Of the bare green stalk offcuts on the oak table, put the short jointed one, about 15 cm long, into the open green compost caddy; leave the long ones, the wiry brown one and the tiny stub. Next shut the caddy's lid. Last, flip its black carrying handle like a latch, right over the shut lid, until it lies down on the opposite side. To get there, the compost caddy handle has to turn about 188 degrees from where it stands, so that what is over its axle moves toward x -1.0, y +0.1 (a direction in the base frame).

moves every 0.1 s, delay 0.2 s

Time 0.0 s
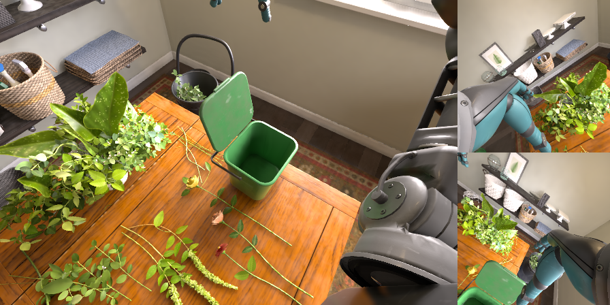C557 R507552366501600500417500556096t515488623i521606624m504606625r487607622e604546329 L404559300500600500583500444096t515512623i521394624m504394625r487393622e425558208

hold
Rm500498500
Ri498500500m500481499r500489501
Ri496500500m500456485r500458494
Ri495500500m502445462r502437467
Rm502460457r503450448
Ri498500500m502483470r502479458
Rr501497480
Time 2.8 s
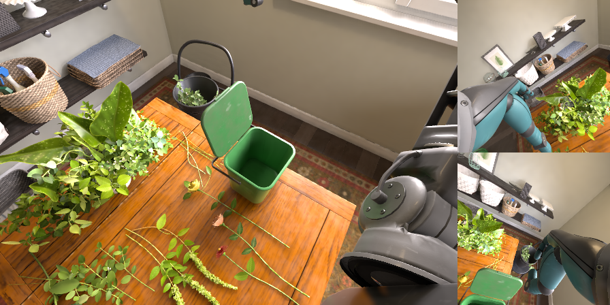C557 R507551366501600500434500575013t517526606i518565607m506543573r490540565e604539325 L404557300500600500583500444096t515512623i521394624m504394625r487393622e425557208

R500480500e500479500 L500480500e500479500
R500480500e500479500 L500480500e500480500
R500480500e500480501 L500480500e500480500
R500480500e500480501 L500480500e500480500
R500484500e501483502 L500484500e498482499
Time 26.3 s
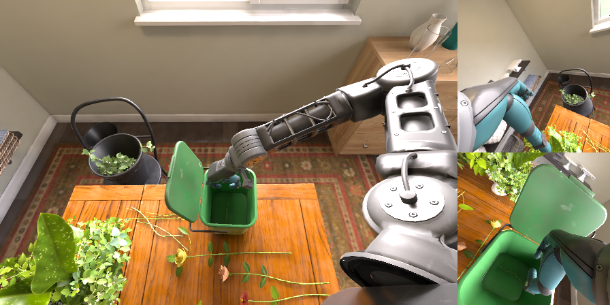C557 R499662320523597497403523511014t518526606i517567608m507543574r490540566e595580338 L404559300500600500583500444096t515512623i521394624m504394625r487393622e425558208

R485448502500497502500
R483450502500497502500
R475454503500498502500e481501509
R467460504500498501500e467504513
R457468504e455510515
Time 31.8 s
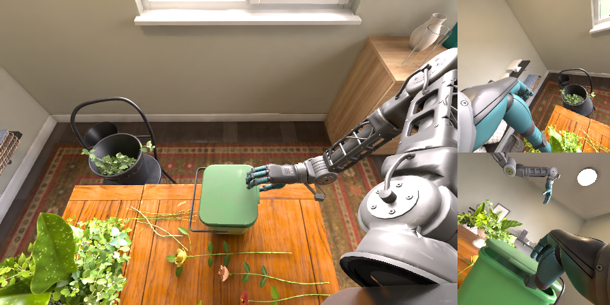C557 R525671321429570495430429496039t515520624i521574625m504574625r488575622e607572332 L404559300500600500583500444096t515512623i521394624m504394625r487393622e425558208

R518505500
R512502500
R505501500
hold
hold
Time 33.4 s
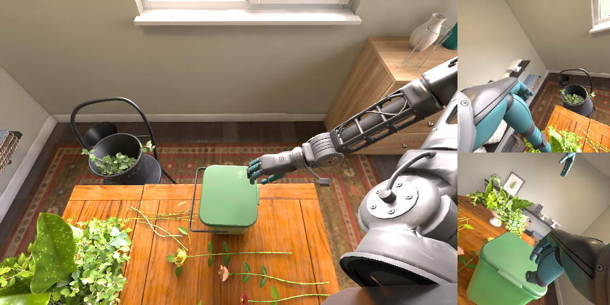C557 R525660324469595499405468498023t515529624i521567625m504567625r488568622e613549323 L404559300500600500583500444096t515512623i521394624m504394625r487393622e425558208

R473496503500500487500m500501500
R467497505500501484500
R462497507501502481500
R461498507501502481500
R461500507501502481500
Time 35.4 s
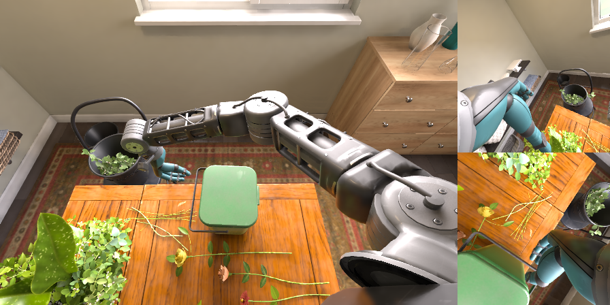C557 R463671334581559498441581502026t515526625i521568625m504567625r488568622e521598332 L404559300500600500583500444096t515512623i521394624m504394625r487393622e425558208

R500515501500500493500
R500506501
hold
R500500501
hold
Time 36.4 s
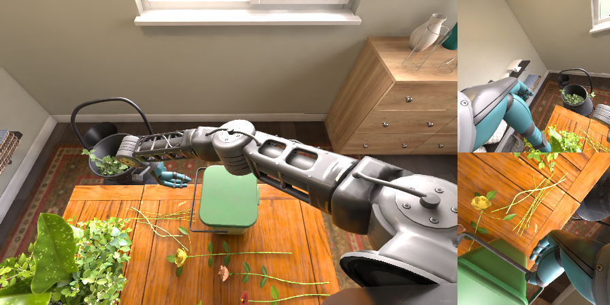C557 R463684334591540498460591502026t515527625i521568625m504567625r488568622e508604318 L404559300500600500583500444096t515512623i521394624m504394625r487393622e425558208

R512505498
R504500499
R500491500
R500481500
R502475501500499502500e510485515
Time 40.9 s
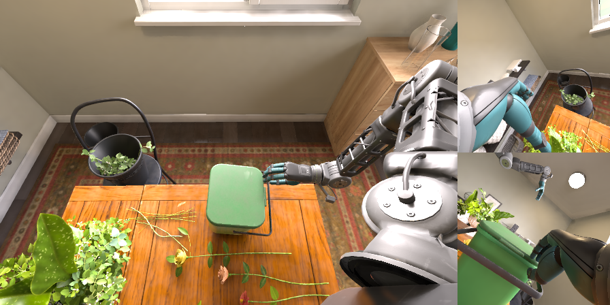C557 R540678331427568508432427502023t515535623i521572626m504575627r488564622e607577332 L404559300500600500583500444096t515512623i521394624m504394625r487393622e425558207

hold
R500500499500500500500
hold
R499501499
hold
hold
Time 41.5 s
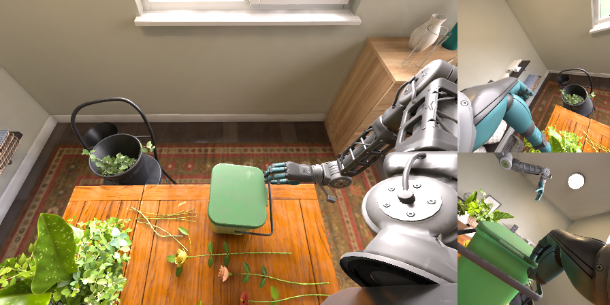C557 R541678331427568508432426502018t515536622i521568625m504570625r488564622e607577332 L404559300500600500583500444096t515512623i521394624m504394625r487393622e425558208

R500493498499500496500t500498500i500496499m500498499
R500482497499500494500t500489502i500503500m500505500r500508501
R495466498499500493500t500476503i500517501m500515501r500520501e525462479
R487455501499500493500t500472502i500523501m500519501r500523500e526454474
R483450502500500493500t500479500m500514500
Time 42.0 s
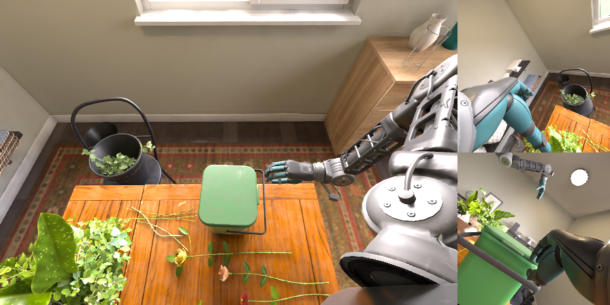C557 R541673330431572508428430502026t515529624i521569625m504572625r488568622e611572329 L404559300500600500583500444096t515512623i521394624m504394625r487393622e425558208

R484453502500500494500r500508499
R488463501500499496500
R491474500499499497500
R495486500r500501500
R498495500500500500500
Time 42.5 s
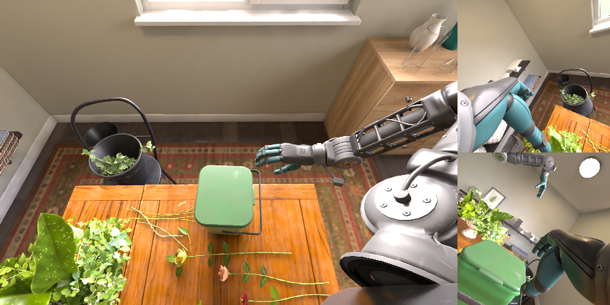C557 R534653331439579507421438503070t515504625i521589626m504589625r488589622e621552316 L404559300500600500583500444096t515512623i521394624m504394625r487393622e425558208

hold
hold
R500500500
hold
hold
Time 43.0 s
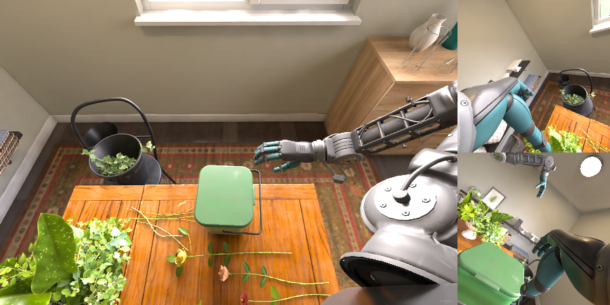C557 R533649331440579507421439503070t515504624i521589626m504589625r488590622e621549314 L404559300500600500583500444096t515512623i521394624m504394625r487393622e425558208

hold
hold
hold
hold
hold
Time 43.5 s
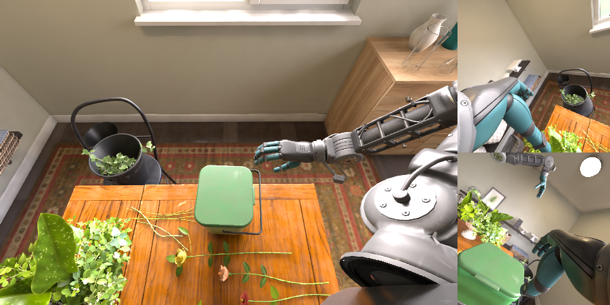C557 R533649331440579507421439503070t515504624i521589626m504589625r488590622e621549314 L404559300500600500583500444096t515512623i521394624m504394625r487393622e425558208

done
